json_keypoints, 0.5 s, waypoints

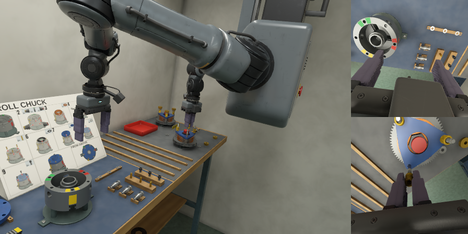R 371 -291 992, 0 0 -100, -49 -87 0, 15. L 447 293 1074, 0 0 -100, 0 -100 0, 94. Base. Camera -107 831 1376, 43 -86 -28, -87 -48 14
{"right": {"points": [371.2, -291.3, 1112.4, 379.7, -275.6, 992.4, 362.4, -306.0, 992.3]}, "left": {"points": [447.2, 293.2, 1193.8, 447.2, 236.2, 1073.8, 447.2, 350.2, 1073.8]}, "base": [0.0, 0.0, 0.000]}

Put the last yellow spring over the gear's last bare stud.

{"right": {"points": [370.7, -290.7, 1079.4, 377.8, -277.7, 959.4, 363.5, -302.7, 959.3]}, "left": {"points": [447.0, 293.5, 1194.0, 447.0, 236.5, 1074.1, 447.0, 350.5, 1074.0]}, "base": [-0.1, 0.0, 0.000]}
